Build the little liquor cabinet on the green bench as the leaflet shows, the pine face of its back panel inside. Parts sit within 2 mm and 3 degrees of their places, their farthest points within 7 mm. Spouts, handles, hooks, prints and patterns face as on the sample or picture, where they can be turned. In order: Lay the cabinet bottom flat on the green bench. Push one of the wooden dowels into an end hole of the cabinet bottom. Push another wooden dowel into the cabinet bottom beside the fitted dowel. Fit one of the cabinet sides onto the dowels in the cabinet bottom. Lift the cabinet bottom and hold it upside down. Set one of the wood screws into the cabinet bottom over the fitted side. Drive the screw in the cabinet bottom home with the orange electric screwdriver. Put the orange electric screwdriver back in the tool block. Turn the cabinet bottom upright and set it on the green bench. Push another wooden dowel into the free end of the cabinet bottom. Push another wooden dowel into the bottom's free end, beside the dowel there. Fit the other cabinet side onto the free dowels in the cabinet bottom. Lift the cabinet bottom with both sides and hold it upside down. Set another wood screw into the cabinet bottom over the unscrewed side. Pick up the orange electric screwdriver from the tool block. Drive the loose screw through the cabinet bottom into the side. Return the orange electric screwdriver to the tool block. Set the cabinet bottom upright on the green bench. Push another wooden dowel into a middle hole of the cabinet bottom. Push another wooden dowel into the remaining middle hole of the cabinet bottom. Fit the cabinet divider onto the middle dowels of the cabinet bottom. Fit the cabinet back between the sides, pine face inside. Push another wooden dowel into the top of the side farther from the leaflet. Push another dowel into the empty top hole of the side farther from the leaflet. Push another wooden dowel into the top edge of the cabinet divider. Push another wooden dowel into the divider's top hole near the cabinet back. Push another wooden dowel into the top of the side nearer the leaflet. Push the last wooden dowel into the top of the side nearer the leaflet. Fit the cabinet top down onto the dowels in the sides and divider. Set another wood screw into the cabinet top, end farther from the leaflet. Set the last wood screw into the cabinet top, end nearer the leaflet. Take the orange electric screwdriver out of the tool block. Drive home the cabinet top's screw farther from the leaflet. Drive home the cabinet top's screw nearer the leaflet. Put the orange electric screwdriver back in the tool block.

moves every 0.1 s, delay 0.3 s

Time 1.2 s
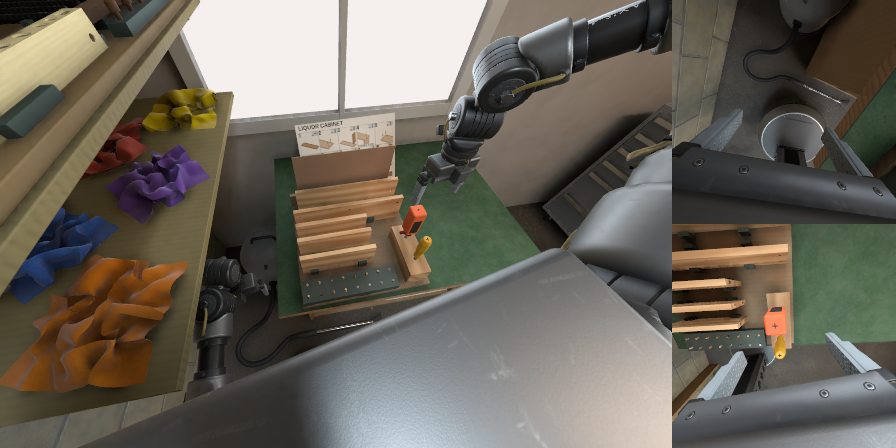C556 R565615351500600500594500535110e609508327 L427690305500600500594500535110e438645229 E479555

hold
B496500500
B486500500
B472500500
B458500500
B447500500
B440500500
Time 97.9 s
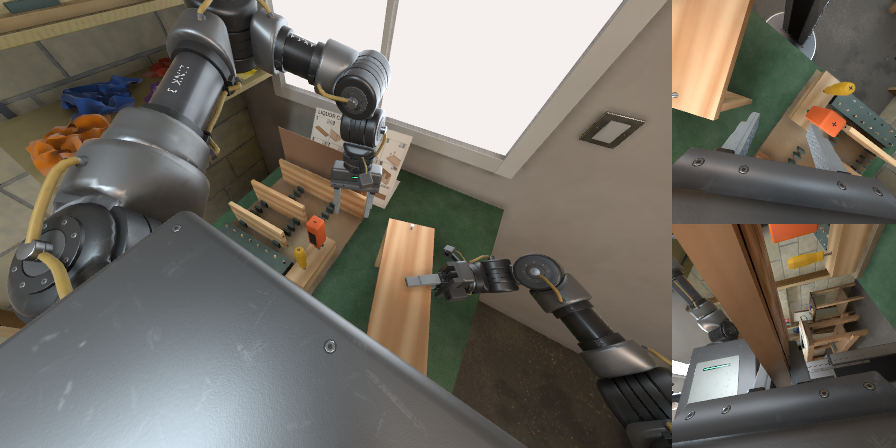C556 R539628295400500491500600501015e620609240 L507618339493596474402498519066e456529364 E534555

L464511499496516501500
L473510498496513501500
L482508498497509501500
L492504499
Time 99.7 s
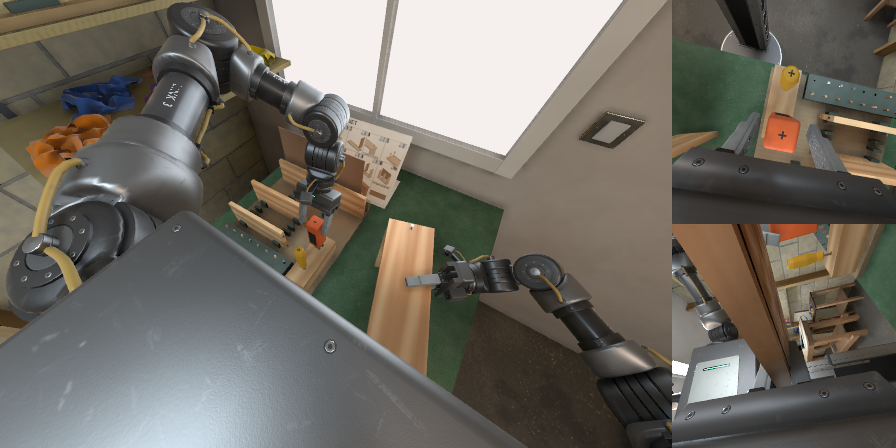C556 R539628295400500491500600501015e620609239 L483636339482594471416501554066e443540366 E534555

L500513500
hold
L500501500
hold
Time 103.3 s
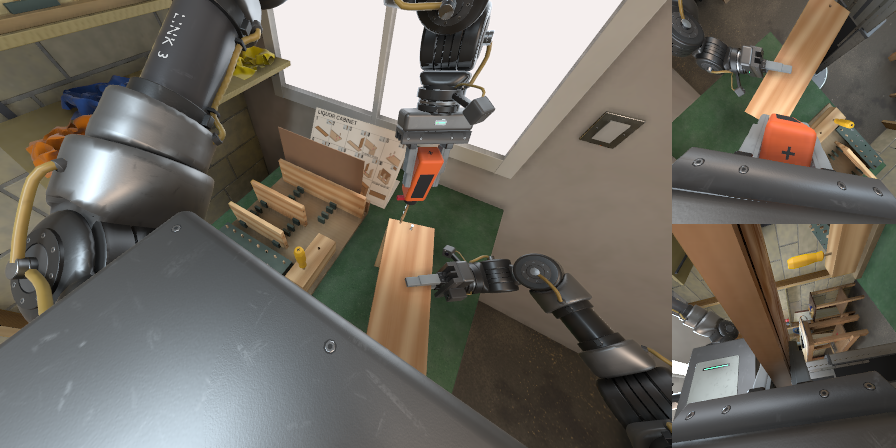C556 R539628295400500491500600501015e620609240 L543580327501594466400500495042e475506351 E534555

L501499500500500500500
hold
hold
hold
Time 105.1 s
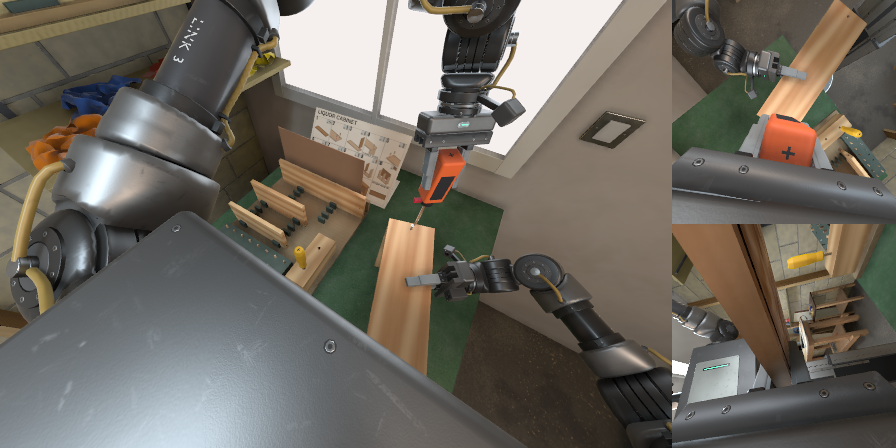C556 R539628295400500491500600501015e620609240 L549581327503594467400500490042e483507349 E534555

L500505499
L500507499
R500499500499500501500 L500509500
L500510500
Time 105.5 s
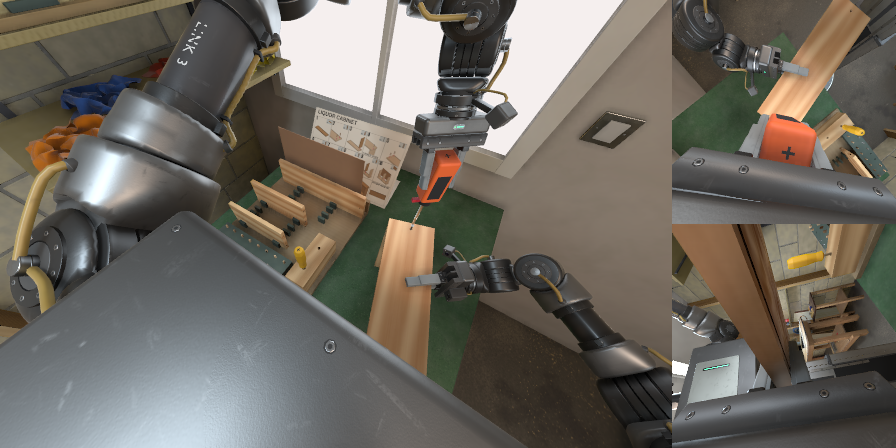C556 R539628295400500491500600501015e620609239 L549583329503594467400500490042e483508349 E534555

L499511501
hold
hold
hold
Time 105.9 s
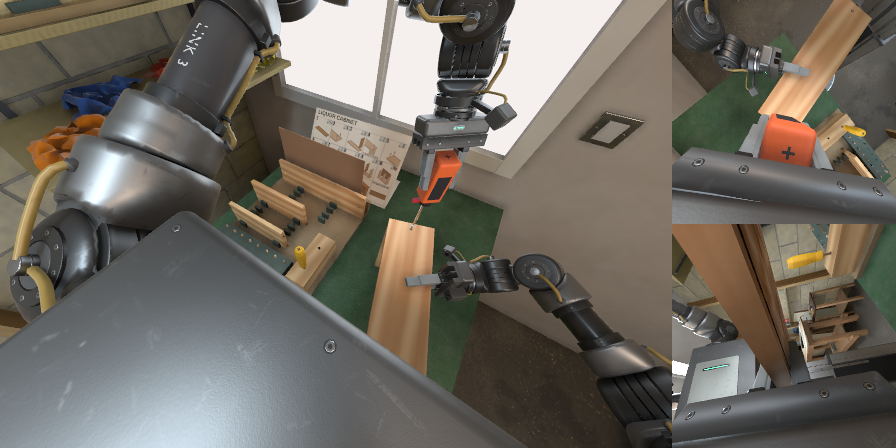C556 R539628295400501491500600501015e620609240 L550583329504594467400501490042e483509350 E534555

hold
L498511502501499502500
L498511502
hold
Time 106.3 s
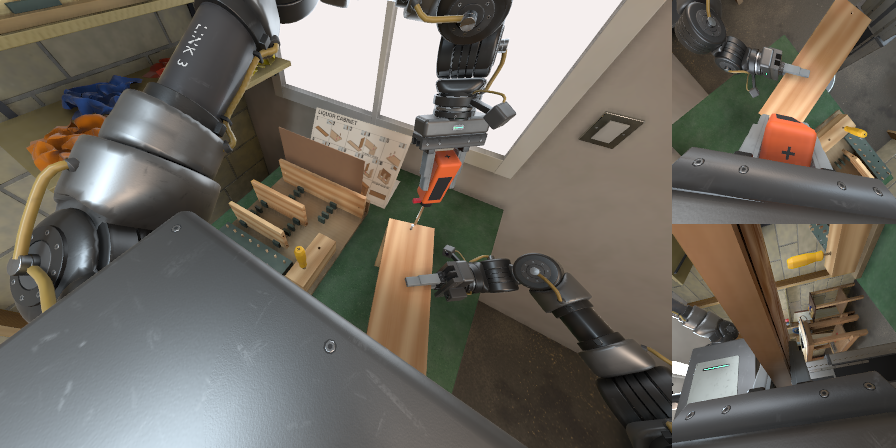C556 R539628295400501491500600501015e620609240 L550583329505594466400502490042e482509351 E534555

hold
hold
hold
hold
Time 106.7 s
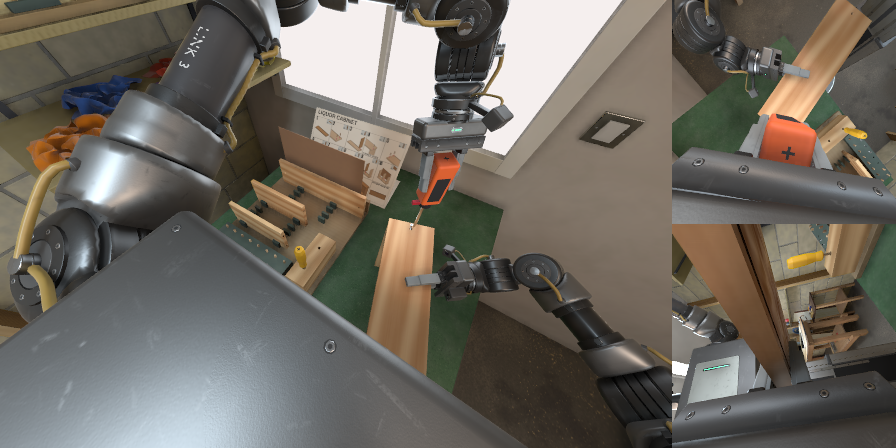C556 R539628295400501491500600501015e620609240 L550585328505594465401501490042e482510351 E534555

L498494501
L499489501
L499486499
L498487496
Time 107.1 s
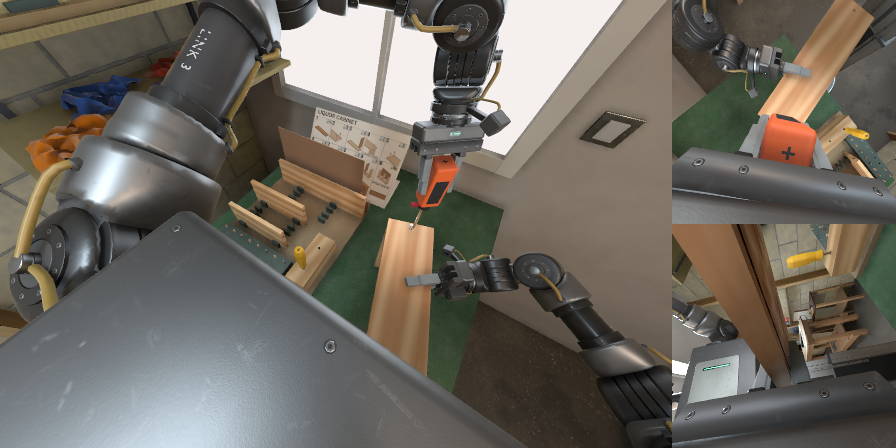C556 R539628295400500490500600501015e620609240 L549586328505594465401501490042e482511351 E534555

L499489494
L500492493
L501495495
hold
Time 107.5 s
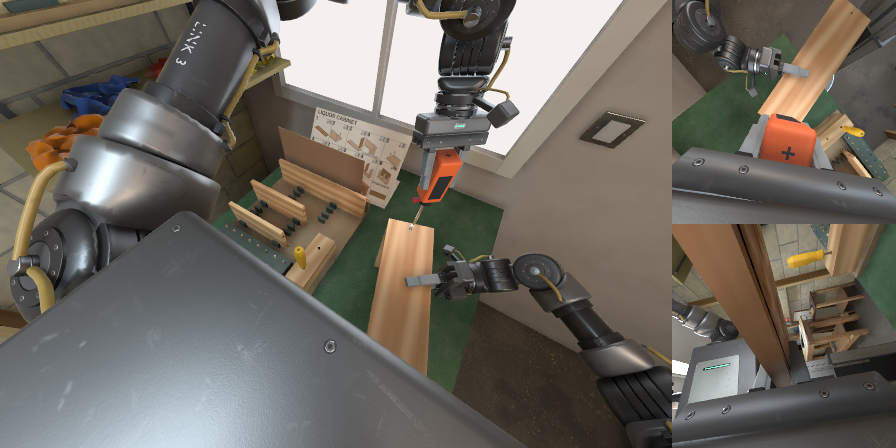C556 R539628295400500491500600501015e620609240 L549582328504594467401500490042e482508349 E534555

hold
hold
L498503503
L497507506
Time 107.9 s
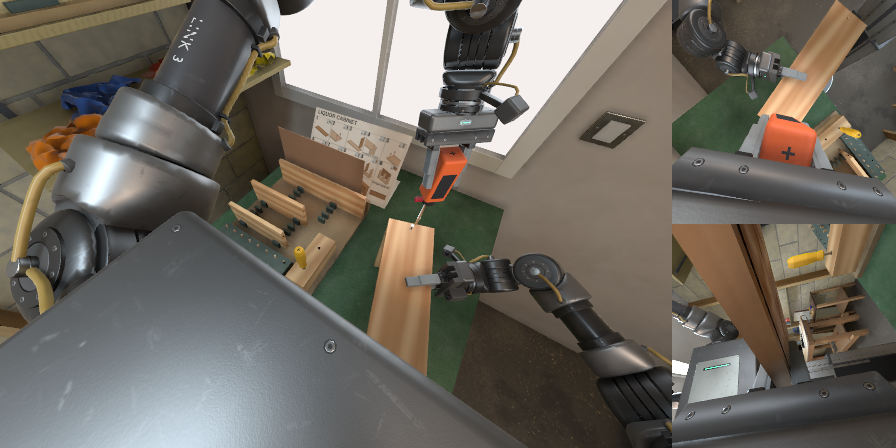C556 R539628295400500491500600501015e620609240 L549580326504594467401500490042e483507348 E534555

L497508506
L498507504
L499506501
L500506500
L501508500
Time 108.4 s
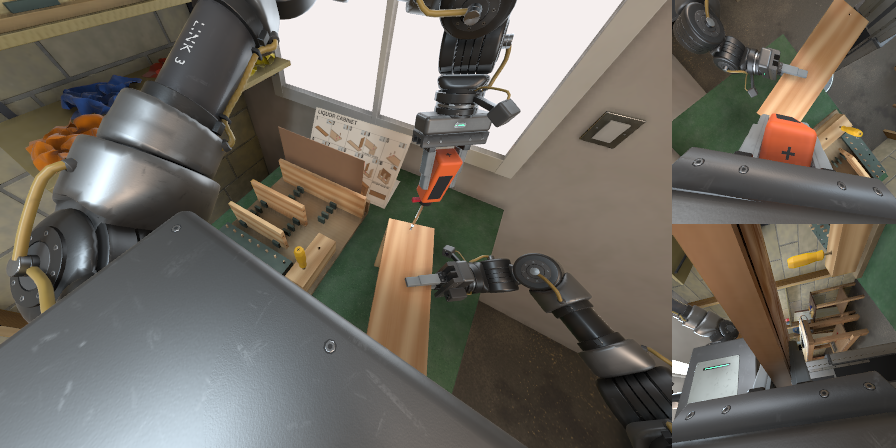C556 R539628295400500491500600501015e620609240 L549582328504594466401500490042e482508350 E534555

L501510500
L501511501
hold
hold
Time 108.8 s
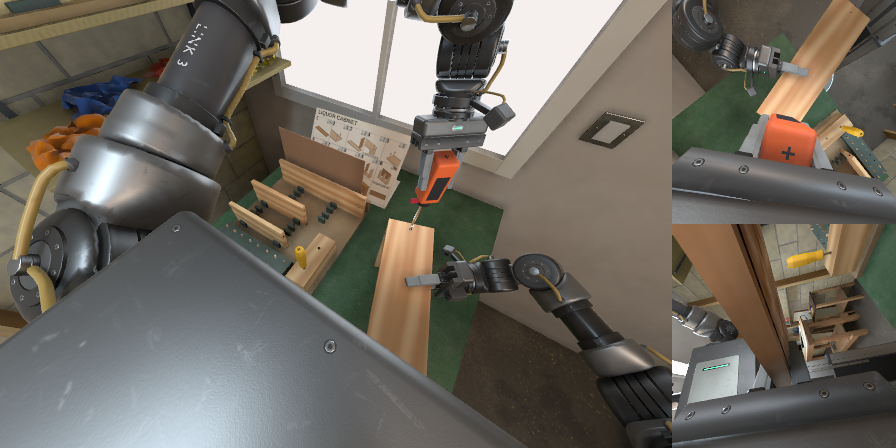C556 R539628295400501491500600501015e620609240 L549583329504594466401500489042e483509350 E534555

hold
hold
hold
hold
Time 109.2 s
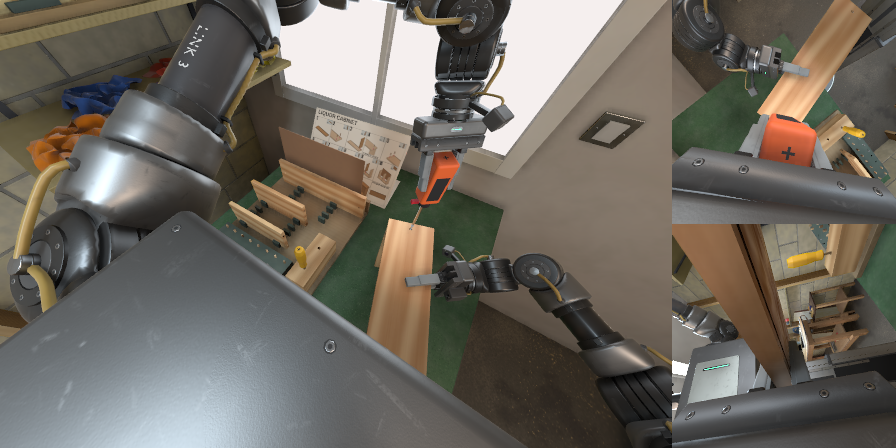C556 R539628295400500491500600501015e620609240 L549584329504594466401501489042e483510351 E534555

hold
hold
hold
hold
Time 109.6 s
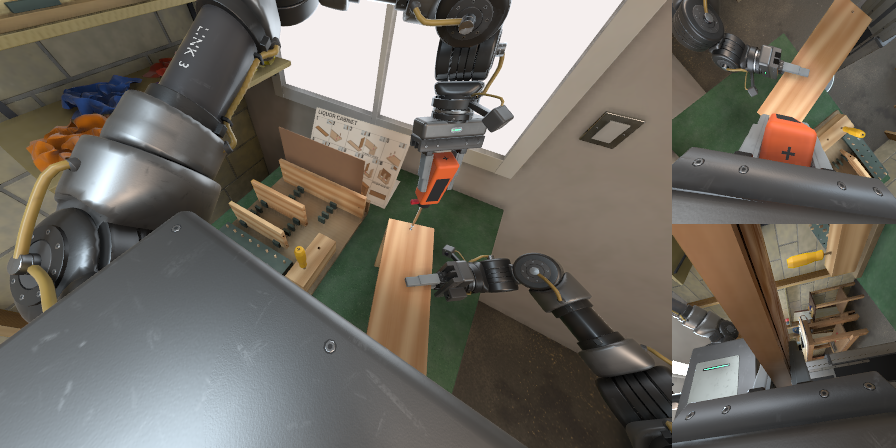C556 R539628295400500491500600501015e620609240 L549584329504594466401500489042e483510351 E534555

L500507500
hold
hold
L499507501
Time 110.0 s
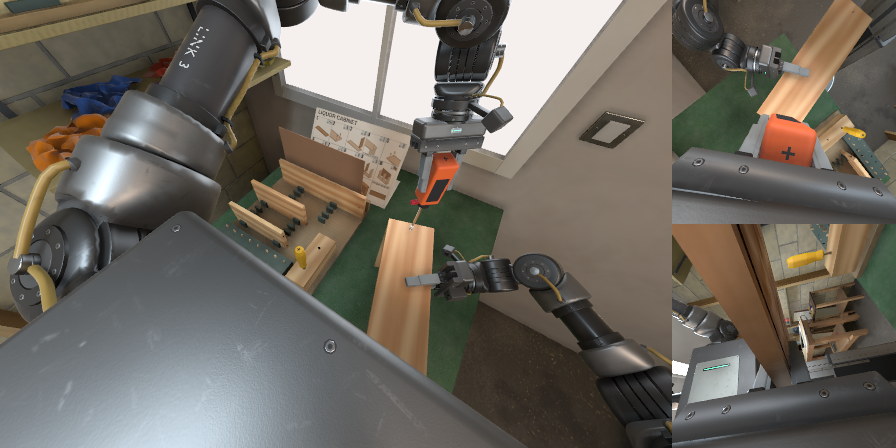C556 R539628295400500491500600501015e620609240 L549585329504594466401500489042e482510351 E534555

hold
L500507501
hold
L500507500
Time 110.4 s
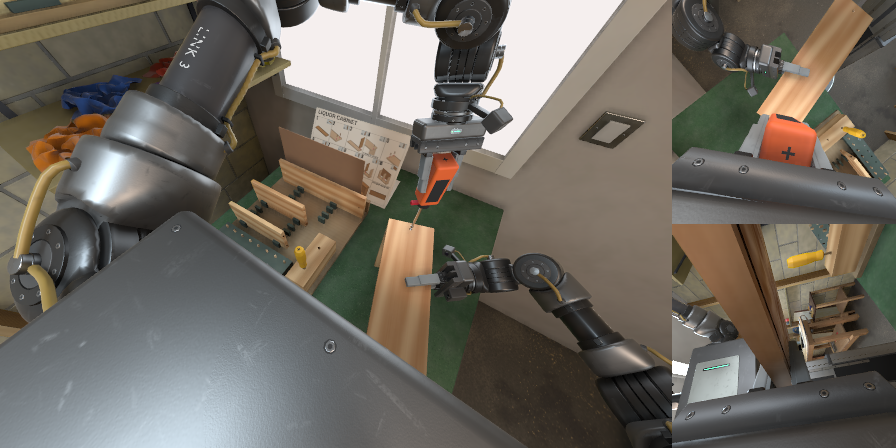C556 R539628295400500491500600501015e620609240 L549585329504594466401501489042e482510351 E534555

hold
hold
L500507501
hold
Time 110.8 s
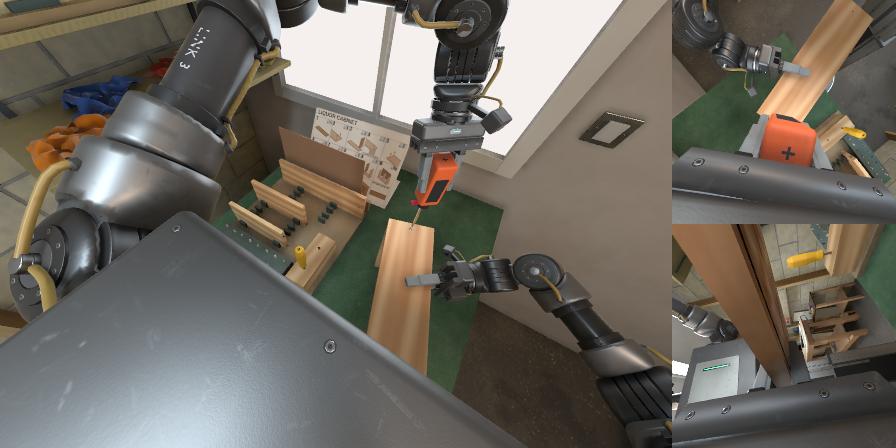C556 R539628295400500491500600501015e620609240 L549585329504594466401501489042e482510351 E534555

L500508501
hold
hold
hold
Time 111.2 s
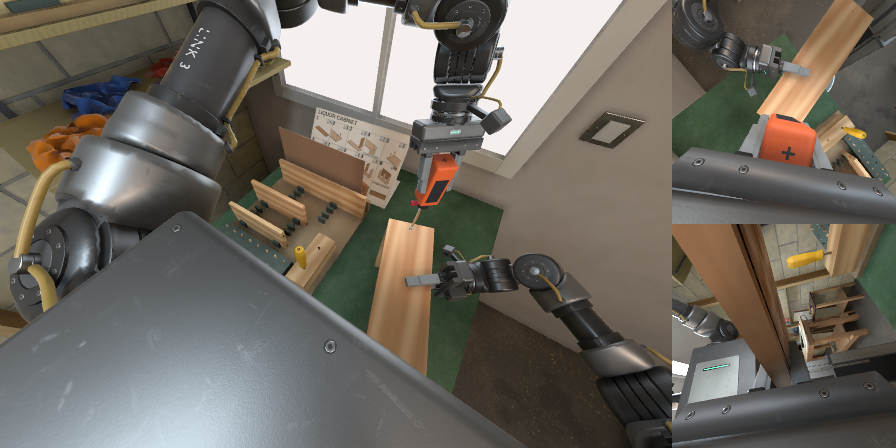C556 R539628295400500491500600501015e620609240 L549585329504594466401501489042e482510351 E534555

L500508500
hold
hold
L500508501
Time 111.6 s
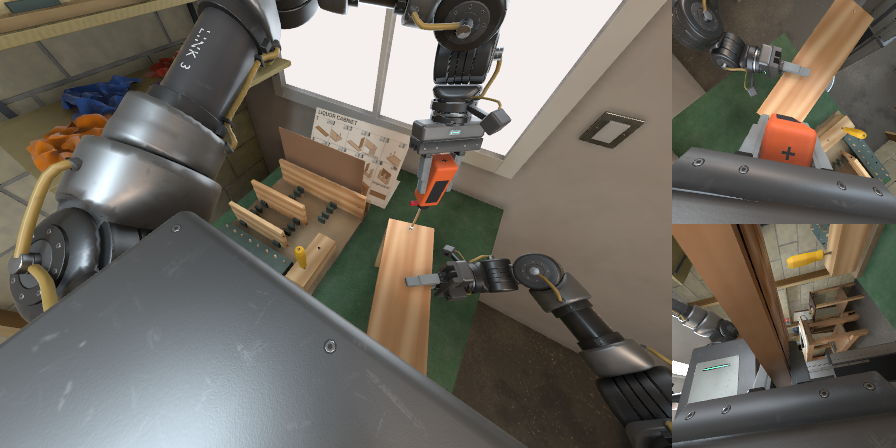C556 R539628295400500491500600501015e620609240 L549585329504594466401501489042e482511351 E534555

L500508501
hold
hold
L500508501
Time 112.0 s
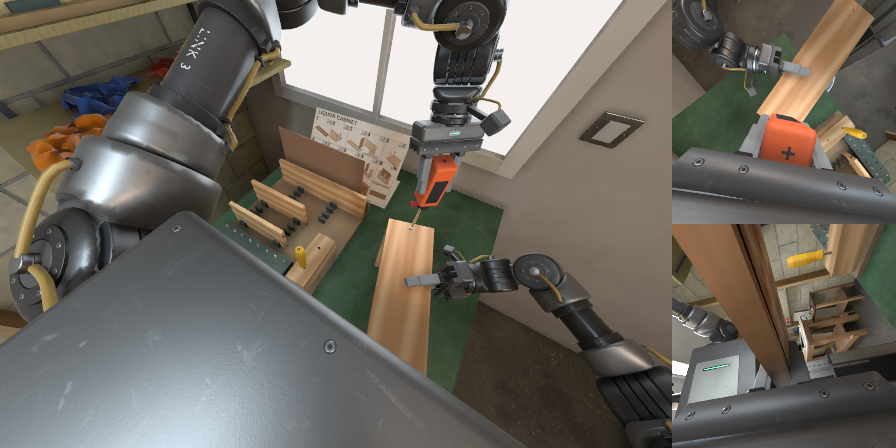C556 R539628295400500491500600501015e620609240 L549586329504594466401501489042e482511351 E534555

hold
L500509501
hold
hold
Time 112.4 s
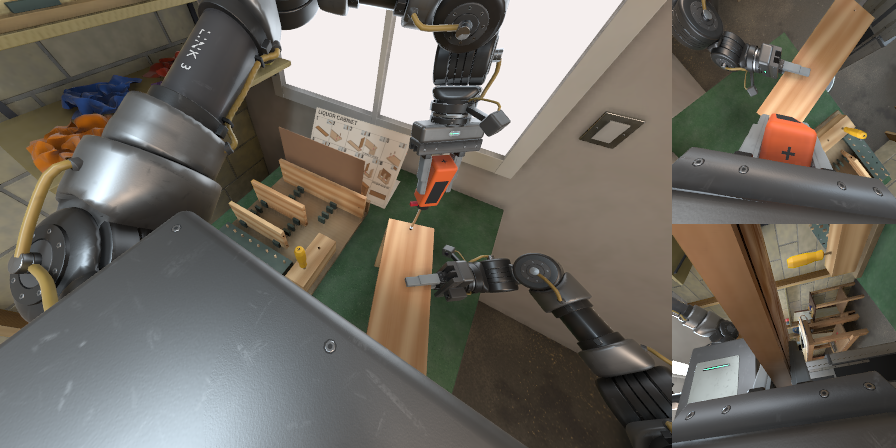C556 R539628295400500491500600501015e620609240 L549586329504594466401501489042e482511352 E534555

hold
L500509500
hold
hold
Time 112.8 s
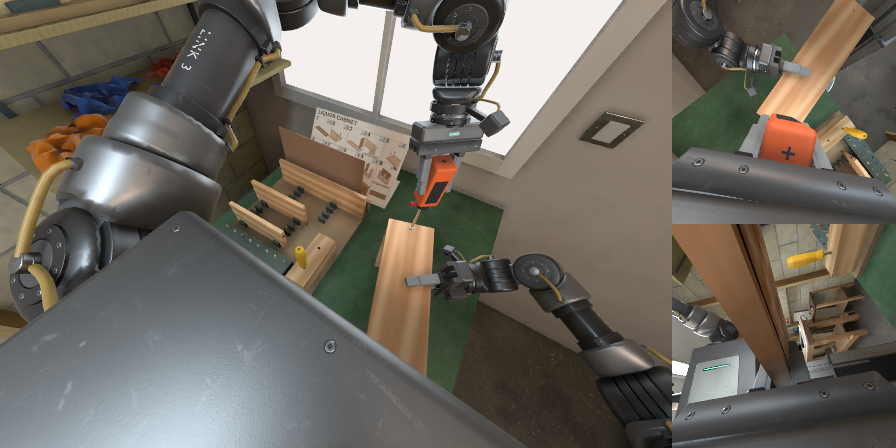C556 R539628295400500491500600501015e620609240 L549586329504594466401501489042e483511352 E534555

L500509501
hold
L500509501
hold
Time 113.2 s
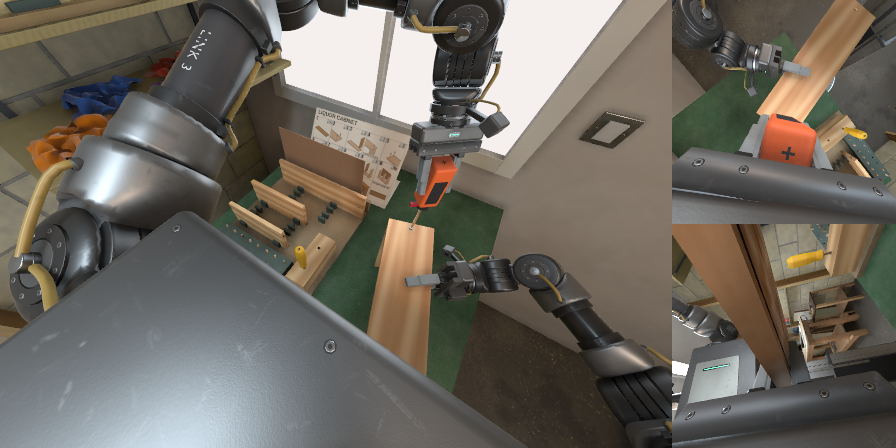C556 R539628295400500491500600501015e620609240 L549586329504594466401501489042e483511352 E534555

hold
L500509501
L500510501
hold
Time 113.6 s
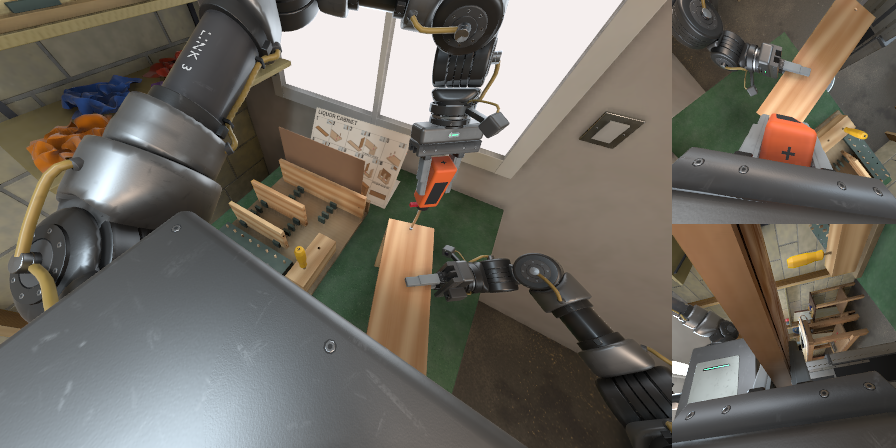C556 R539628295400500491500600501015e620609240 L549587329504594466401501489042e483511352 E534555

hold
hold
L500510501
hold
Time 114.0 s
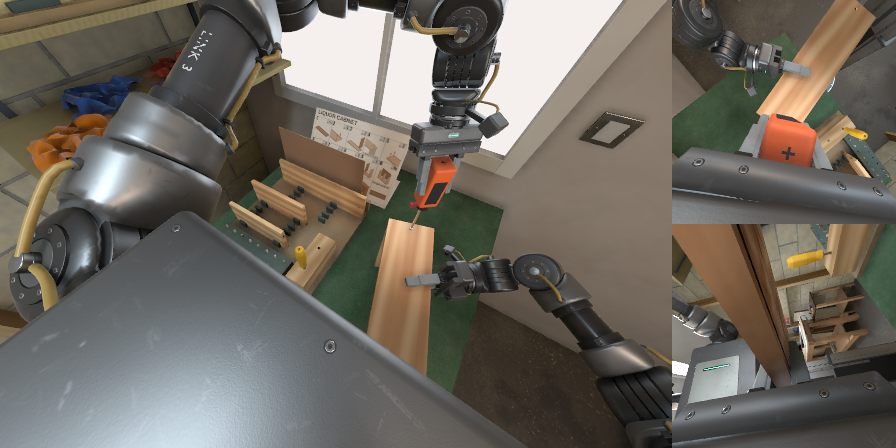C556 R539628295400500491500600501015e620609240 L549587329505594466401501488042e483512352 E534555

L500510500
hold
L500510501
L500510501
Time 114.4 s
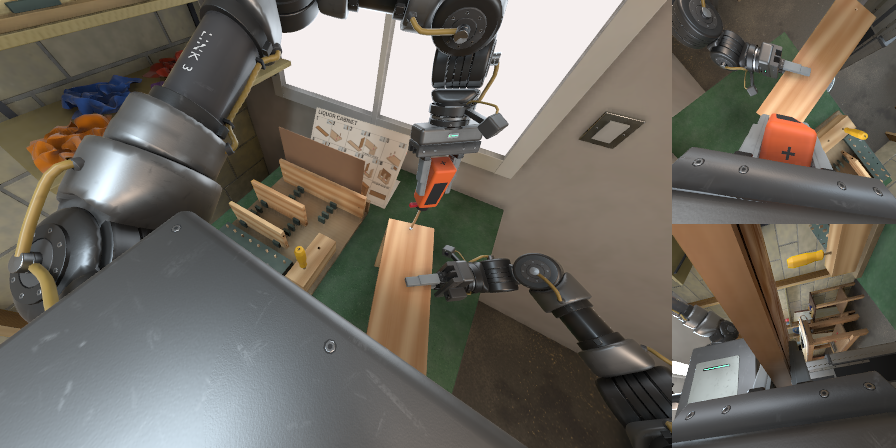C556 R539628295400500491500600501015e620609240 L549587329505594466401501488042e483512352 E534555

hold
hold
L500510500
hold
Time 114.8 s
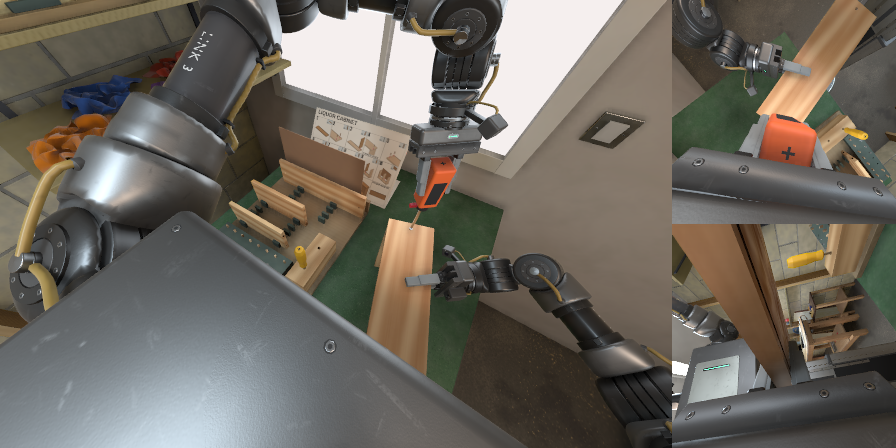C556 R539628295400500491500600501015e620609240 L549587329505594466401501488042e483512352 E534555

L500511501
hold
hold
hold
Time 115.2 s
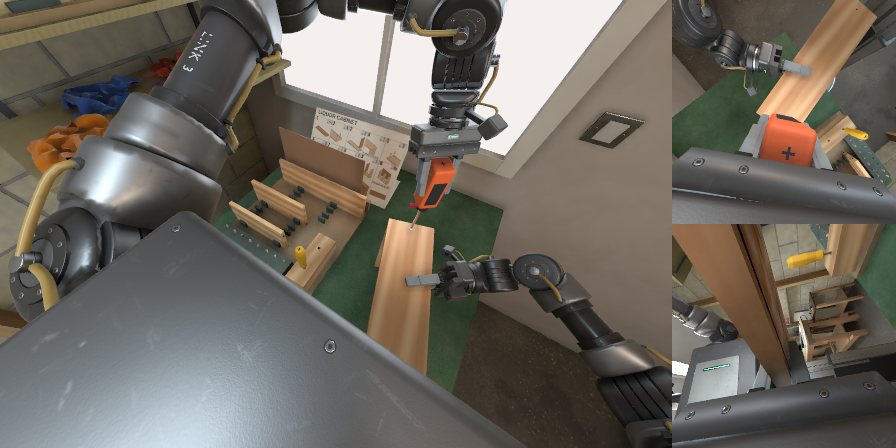C556 R539628295400500491500600501015e620609240 L549587329505594466401501488042e483512352 E534555

L500511500
hold
hold
L500511501
